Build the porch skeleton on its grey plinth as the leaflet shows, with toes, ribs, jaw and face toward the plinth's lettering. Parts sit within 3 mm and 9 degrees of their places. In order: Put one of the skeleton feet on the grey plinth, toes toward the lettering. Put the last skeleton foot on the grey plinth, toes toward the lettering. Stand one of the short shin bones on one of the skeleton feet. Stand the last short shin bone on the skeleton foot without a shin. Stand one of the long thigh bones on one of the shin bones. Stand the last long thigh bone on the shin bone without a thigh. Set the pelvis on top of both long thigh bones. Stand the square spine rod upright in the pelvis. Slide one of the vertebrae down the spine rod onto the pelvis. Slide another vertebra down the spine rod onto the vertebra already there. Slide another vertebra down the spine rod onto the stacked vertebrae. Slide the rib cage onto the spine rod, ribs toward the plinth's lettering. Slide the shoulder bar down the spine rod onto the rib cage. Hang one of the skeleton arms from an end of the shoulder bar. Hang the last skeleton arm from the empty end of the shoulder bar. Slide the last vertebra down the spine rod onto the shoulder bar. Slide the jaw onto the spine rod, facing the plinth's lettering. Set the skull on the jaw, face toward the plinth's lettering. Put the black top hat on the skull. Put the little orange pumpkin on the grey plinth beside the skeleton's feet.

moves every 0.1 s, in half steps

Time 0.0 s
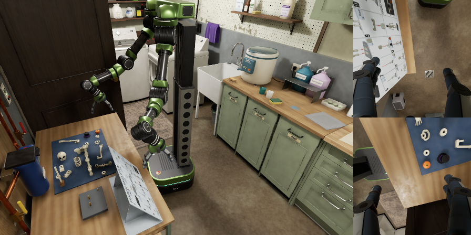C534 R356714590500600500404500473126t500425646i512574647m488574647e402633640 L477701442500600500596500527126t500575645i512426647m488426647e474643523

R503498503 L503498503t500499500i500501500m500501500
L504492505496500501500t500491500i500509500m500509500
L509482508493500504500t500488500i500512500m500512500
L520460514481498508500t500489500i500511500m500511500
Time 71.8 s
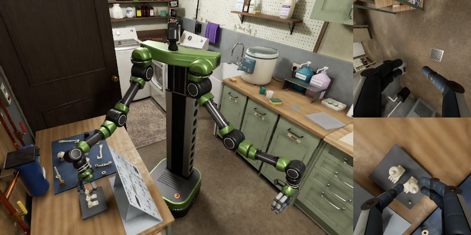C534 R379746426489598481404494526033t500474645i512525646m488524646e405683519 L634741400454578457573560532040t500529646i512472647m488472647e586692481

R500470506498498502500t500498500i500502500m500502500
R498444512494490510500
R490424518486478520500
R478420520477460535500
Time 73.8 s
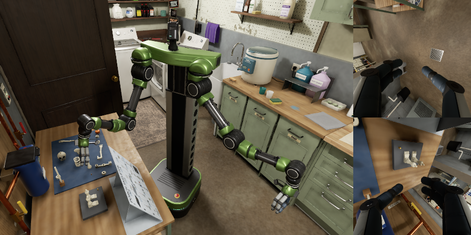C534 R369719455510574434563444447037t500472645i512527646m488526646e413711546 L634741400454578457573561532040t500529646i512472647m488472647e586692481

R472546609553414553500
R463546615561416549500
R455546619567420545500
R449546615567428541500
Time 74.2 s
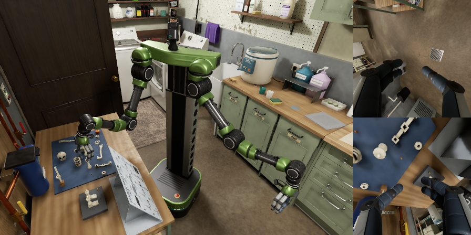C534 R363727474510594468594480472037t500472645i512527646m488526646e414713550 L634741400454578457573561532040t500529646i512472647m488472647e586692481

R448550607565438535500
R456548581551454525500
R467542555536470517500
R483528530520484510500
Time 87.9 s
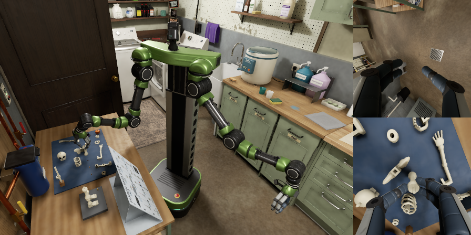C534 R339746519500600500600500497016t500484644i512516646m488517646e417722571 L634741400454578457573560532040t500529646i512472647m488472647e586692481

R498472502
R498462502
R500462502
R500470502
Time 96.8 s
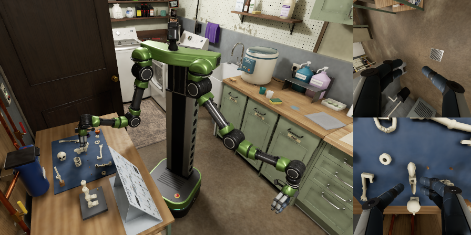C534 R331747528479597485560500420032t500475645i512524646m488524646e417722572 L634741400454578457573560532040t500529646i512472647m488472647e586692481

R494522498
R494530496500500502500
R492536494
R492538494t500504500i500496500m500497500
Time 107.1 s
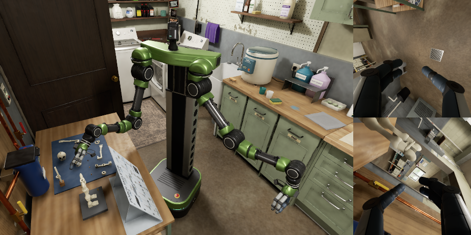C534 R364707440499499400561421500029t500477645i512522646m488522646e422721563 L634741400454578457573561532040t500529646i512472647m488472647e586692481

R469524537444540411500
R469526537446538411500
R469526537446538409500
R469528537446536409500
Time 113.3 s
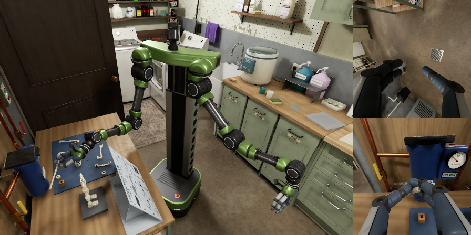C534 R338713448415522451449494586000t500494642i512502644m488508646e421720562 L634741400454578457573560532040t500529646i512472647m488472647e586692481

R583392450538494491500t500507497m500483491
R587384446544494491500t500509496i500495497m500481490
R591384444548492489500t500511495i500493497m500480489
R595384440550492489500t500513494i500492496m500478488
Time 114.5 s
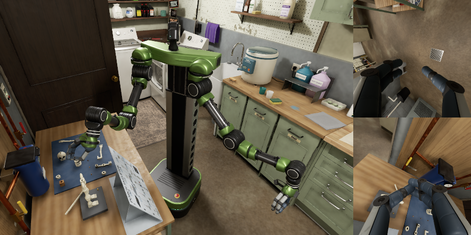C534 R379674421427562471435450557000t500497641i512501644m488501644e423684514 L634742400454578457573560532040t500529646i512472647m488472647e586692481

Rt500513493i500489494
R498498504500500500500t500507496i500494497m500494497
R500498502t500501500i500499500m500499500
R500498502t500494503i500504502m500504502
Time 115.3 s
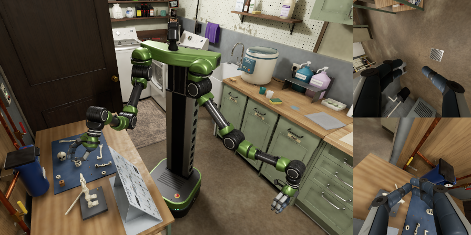C534 R381674420427562470434450556000t500492644i512504646m488505646e423684513 L634741400454578457573560532040t500529646i512472647m488472647e586692481

R584498488500486500500t500513493i500490495m500490495
R616498483500482500500t500519489i500485492m500485492
R640498481500478500500t500513493i500489495m500489495
R652498479500476500500t500505498i500495498m500496498
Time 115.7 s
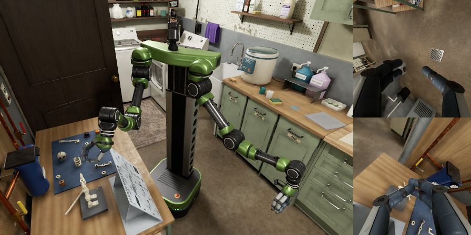C534 R400674417431562463429449549000t500497641i512501644m488502644e431685513 L634741400454578457573560532040t500529646i512472647m488472647e586692481

R656496479498474500500t500498502i500501501m500501501
R648496479498474498500t500494503i500503502m500504502
R638496481500476498500i500503501
R610498486500482498500t500497501
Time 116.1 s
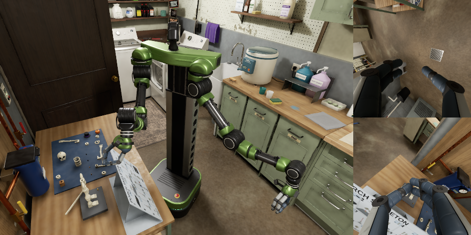C534 R424673413437562453422450538000t500492644i512504646m488505646e442685512 L634741400454578457573560532040t500529646i512472647m488472647e586692481

R580498490500486500500t500499500i500500499m500500499
R546498495t500509496i500493497m500493497
R522498500t500517491i500486493m500486493
Rt500518490i500485493m500486493
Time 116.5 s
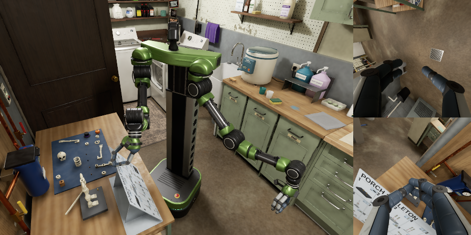C534 R433673411439562451421450535000t500496642i512501644m488502644e447685512 L634741400454578457573560532040t500529646i512472647m488472647e586692481

Rt500512493i500490495m500490495
Rt500505497i500496498m500496498
Rt500498501i500501501m500501501
Rt500495502i500504502m500504502
hold
R498498504
Rt500499500i500501500m500501500
Rt500509496i500493497m500493497
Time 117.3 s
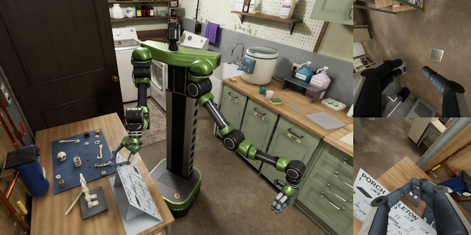C534 R433673411439562450421450535000t500492643i512505646m488505646e447685512 L634741400454578457573560532040t500529646i512472647m488472647e586692481

Rt500517491i500486493m500486493
Rt500518490i500485492m500485492
Rt500512494i500490495m500490495
Rt500504498i500496498m500496498
Rt500498501i500501500m500501500 B500500502
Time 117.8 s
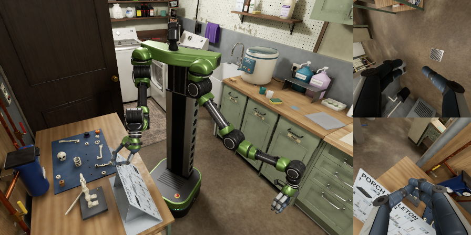C534 R433673411439562450421450534000t500496641i512502645m488502644e447685512 L634741400454578457573560532040t500529646i512472647m488472647e586692481

Rt500494503i500504502m500504502 B498498511
Ri500503501 B495496526
B492494542
Rt500499500i500500499m500500499 B490492555
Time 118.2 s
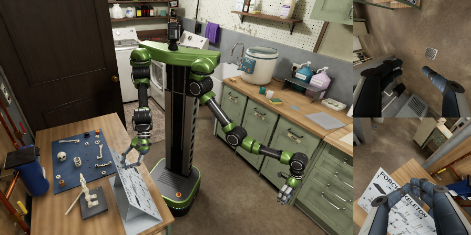C534 R448674409444562445418450527000t500491644i512505646m488505646e452685511 L650741417459578453569560539040t500529646i512472647m488472647e593692490

Rt500509495i500493496m500493496 B489491563
Rt500517491i500486493m500486493 B488491567
Rt500518490i500485493m500486493 B489491566
Rt500492504i500505503m500505503 B490491560
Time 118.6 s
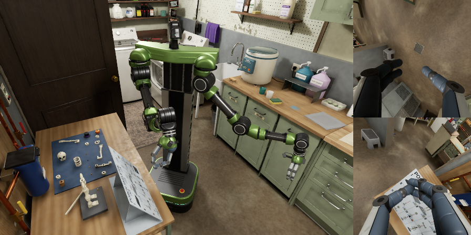C534 R482673409456562435414450510000t500497641i512501644m488501644e465685509 L678741457469578446560561552040t500529646i512472647m488472647e607692517

Rt500496504i500504503m500504503 B491492550
B493494537
Rt500500501m500501501 B496497522
Rt500501499i500498499m500498499
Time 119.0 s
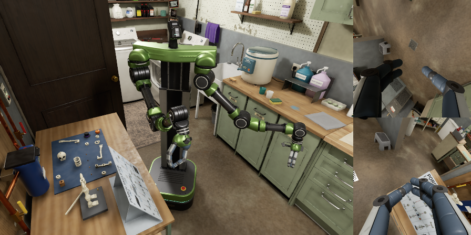C534 R498673412463562431414450502000t500492645i512505647m488505647e472684510 L688741478474578443555561557040t500529646i512472647m488472647e613692534

Rt500510495i500491496m500491496
Rt500518490i500484492m500484492
Rt500520488i500483491m500483491
Rt500513493i500488494m500488494
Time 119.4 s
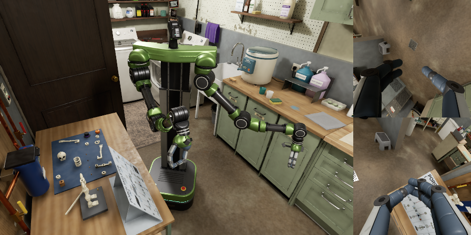C534 R498674411463562431414450502000t500497642i512501645m488501645e473685510 L688741477474578443555560558040t500529646i512472647m488472647e613692534

Rt500505497i500495497m500495497
Rt500499501i500501500m500501500
Rt500497501i500502501m500502501
Rt500497501
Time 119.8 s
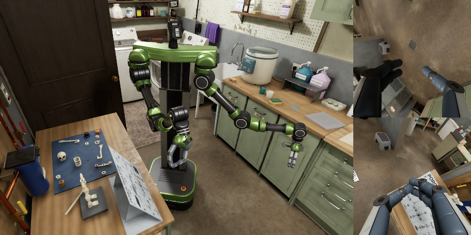C534 R498673411463562431414450502000t500494644i512503646m488503646e473685510 L688741478474578443555560558040t500529646i512472647m488472647e613692534

hold
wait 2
R499506504e503506499 L497506503e503504499
R499522504t500501500e503520499 L497520501e503520497
R497542501e502540501 L497540501e503536497
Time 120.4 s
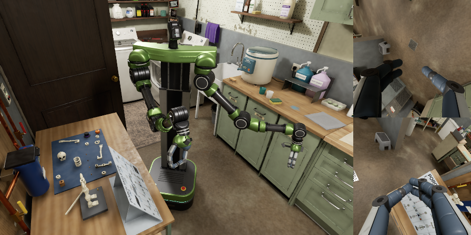C534 R498675411463562431414450502000t500493644i512503646m488503646e473686510 L688743478474578443555560558040t500529646i512472647m488472647e613693534

R497558501i500499500m500499500e499552502 L499556502e503546499
R497562501e499556502 L499560502e503550499
R499560504e499556502 L499560504e503550499
R499554504e502552501 L497554503e503550499
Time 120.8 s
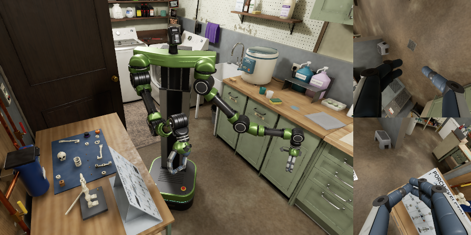C534 R498685411463562431414450502000t500494644i512503646m488503646e472695510 L688753477474578443555560558040t500529646i512472647m488472647e613702534

R499550504t500501500e503550499 L497550503e503550499
R499544504e503546497 L497542501e503550497
R497530503e504536495 L497530501e503542497
hold
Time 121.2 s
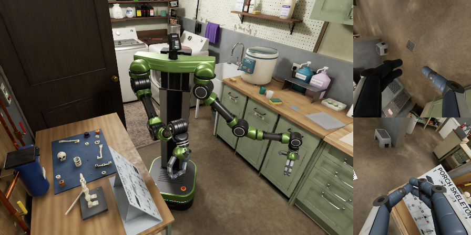C534 R498693411463562431414450502000t500494644i512503646m488503646e472703510 L688761478474578443555561558040t500529646i512472647m488472647e613710534

hold
hold
L499498504
R499500502
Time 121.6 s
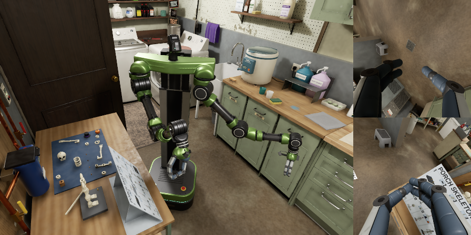C534 R498693411463562431414450502000t500494644i512503646m488503646e472704510 L688761478474578443555560558040t500529646i512472647m488472647e613712534

hold
R497498501
R484494498499498502500t500497501i500503500m500503500
R465490491500496506500t500490501i500511500m500511500
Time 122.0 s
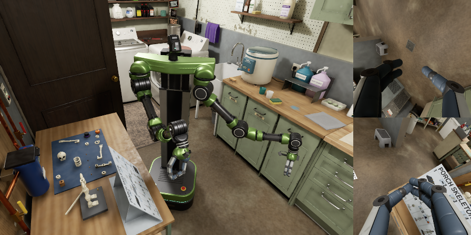C534 R497693411463562431414449502000t500494644i512503646m488503646e472704510 L688761478474578443555561558040t500529646i512472647m488472647e613712534

R431484478498490516500t500486501i500516500m500516500
R400478464497484525500t500488501i500515501m500515501
R371474450497478531500
R354472444499474536500
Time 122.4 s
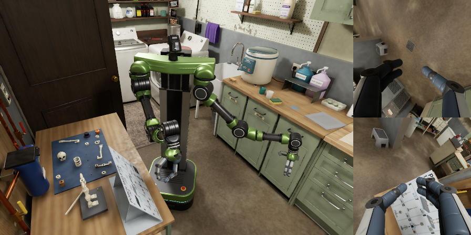C534 R483690405461556427420440496021t500480645i512518647m488518647e466704507 L688761478474578443555561558040t500529646i512472647m488472647e613712534

R345472440499470540500i500502500
R341474441501468543500
R337476444504466545500
R337480446506464545500
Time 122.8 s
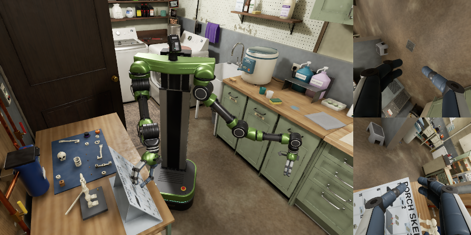C534 R458686395462548420439423483023t500480646i512520647m488520647e454701501 L688761478474578443555561558040t500529646i512472647m488472647e613712534

R335484449511460545500
R333490455512458546500
R330494462517454545500
R328500468519450546500
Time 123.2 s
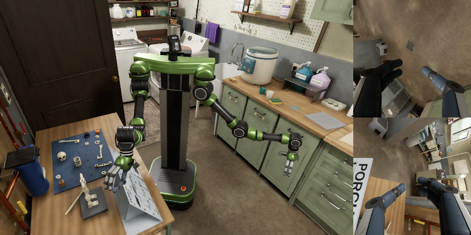C534 R430684386470544415467412466023t500480646i512520647m488520647e439696496 L688761478474578443555561558040t500529646i512472647m488472647e613712534

R326508478523446545500
R328518489528442543500
R329530505533438543500
R334540519539434539500
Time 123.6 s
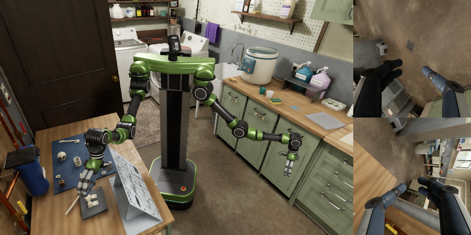C534 R402687383486551415504415448023t500480646i512520647m488520647e422688494 L688761478474578443555561558040t500529646i512472647m488472647e613712534

R343554540542432536500
R354564557544432530500
R370578576546432524500
R384586590547434518500
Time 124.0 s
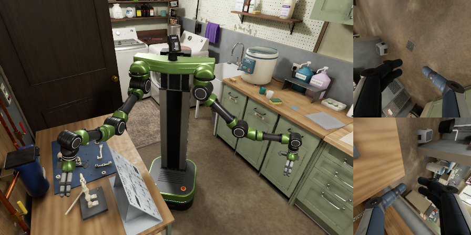C534 R378697390506570429541433438023t500479646i512520647m488520647e407680495 L688761478474578443555561558040t500529646i512472647m488472647e613711534

R403594602545436511500
R417600609543438506500
R433606613542442501500
R445610616539446498500
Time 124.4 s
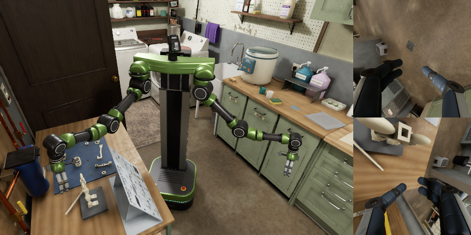C534 R363714408523586454566451443023t500479646i512520647m488520647e398680499 L688761478474578443555561558040t500529646i512472647m488472647e613711534

R457616616536450495500
R469620614535454492500
R482624607531460491500
R496622593525464490500
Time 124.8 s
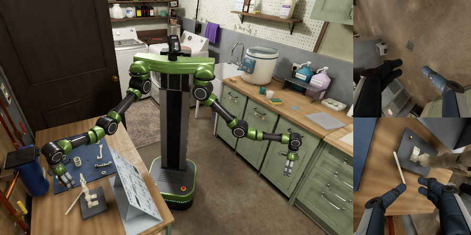C534 R358734427536591480579459453023t500479646i512520647m488520647e394688504 L688761478474578443555561558040t500529646i512472647m488472647e613711534

R508604569518474492500
R512578546510484495500
R512546524505492498500
hold
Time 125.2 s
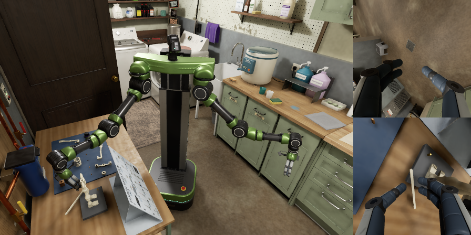C534 R360749436541591493582460460023t500479646i512520647m488520647e395696508 L688761478474578443555560558040t500529646i512472647m488472647e614711534

hold
hold
R499500504
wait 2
R499504502
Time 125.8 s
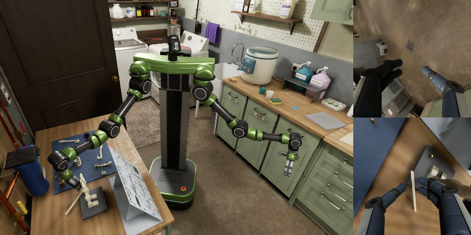C534 R360750437541591493583460460023t500479646i512520647m488520647e395697508 L688761478474578443555560558040t500529646i512472647m488472647e613711534

R504510501501500498500
R508520501501502496500
R513528501500502494500
R517534500
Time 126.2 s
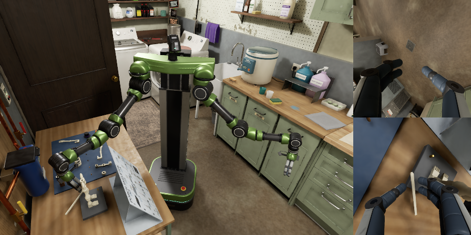C534 R361753436543590493581458459023t500479646i512520647m488520647e395696508 L688761478474578443555560558040t500529646i512472647m488472647e613711534

R517536500t500504500i500495500m500495500
R515530499t500505500m500494500
R510522502t500505500i500495500
R506512502t500505500i500494500m500494500
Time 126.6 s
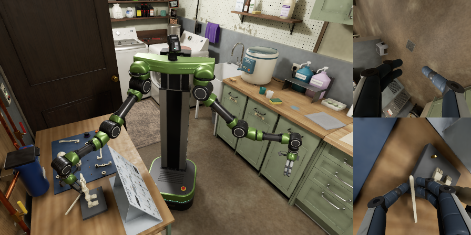C534 R364758436543590493581458459014t500484646i512515647m488515647e396697508 L688761478474578443555560558040t500529646i512472647m488472647e613711534

Rt500505500i500494500m500494500
Rt500505500i500494500m500494500
Rt500500499i500494500m500494500
Rt500499500i500494500m500494500
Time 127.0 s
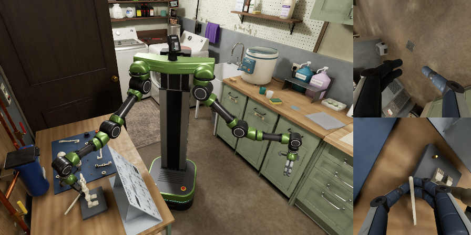C534 R364759436543590493581458459006t500486646i512509647m488509648e396698508 L688761478474578443555560558040t500529646i512472647m488472647e613711534

Rt500502499i500497499m500498499
Rt500511496i500495497m500494497
Rt500519492i500491495m500489494
Ri500490495
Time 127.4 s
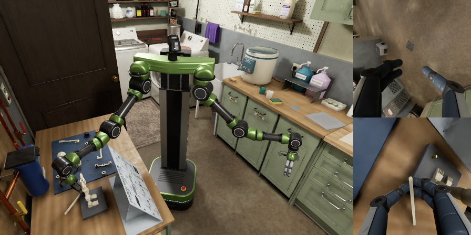C534 R364759436543590493581458459002t500489645i512508646m488507647e396698508 L688761478474578443555560558040t500529646i512472647m488472647e613711534

R499498502t500515493
R499492502
R499486502
R499474502
